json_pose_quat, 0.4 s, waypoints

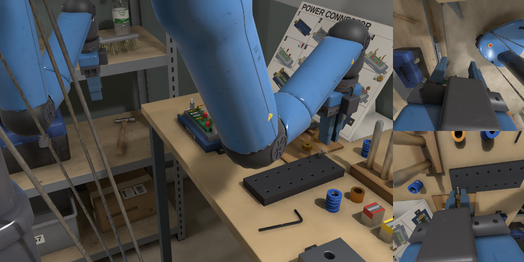R 542 -198 90, 1 3 -100, -96 27 0, 14. L 324 383 105, 9 6 -99, -56 -82 -10, 54. Base. Camera -201 -511 545, 62 60 -50, 69 -72 -2
{"right": {"position": [0.542, -0.198, 0.090], "rotation": [0.012, -0.605, 0.796, 0.008], "gripper": 0.014}, "left": {"position": [0.324, 0.383, 0.105], "rotation": [0.043, -0.954, 0.296, -0.034], "gripper": 0.054}, "base": [0.000, 0.000, 0.000]}

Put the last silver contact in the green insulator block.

{"right": {"position": [0.542, -0.202, 0.057], "rotation": [0.023, -0.573, 0.819, 0.016]}}
